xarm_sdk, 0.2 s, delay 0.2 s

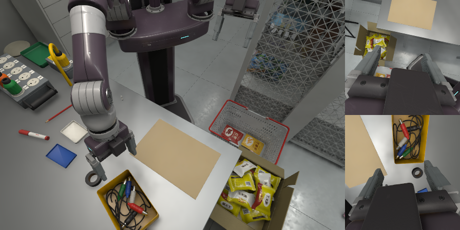R 628 -328 186, 23 -6 -97, 48 -86 17, 94. L 404 124 318, 42 -41 -81, -78 -62 -9, 94. Camera 861 -242 693, -53 19 -83, 34 94 -1
right.set_servo_cartesian([628.3, -327.5, 185.7, 170.2, -9.8, 30.6])
right.set_gripper_position(850)
left.set_servo_cartesian([404.3, 124.3, 318.2, -173.8, -35.4, -55.0])
left.set_gripper_position(850)

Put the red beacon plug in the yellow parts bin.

finish()
